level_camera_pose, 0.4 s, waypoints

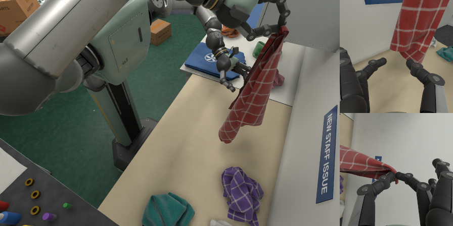R 228 217 392, 91 41 -1, 41 -91 0, 0, tips 0 -11 144, 23 78 145, 0 5 144, -23 78 145. L 260 554 531, 36 35 -87, -93 1 -38, 40, tips 0 30 145, 23 -98 133, 0 -28 146, -23 -102 129. Base. Camera 1592, -4 81 59, 100 4 0
R557554348591541499541409500000t500500500i500500500m500500500r500500500 L565639383536535413407501462040t500500500i500500500m500500500r500500500 B500500500

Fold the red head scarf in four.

Rt500521489i500501500m500473483 L564641381539535415409501458040i500496496
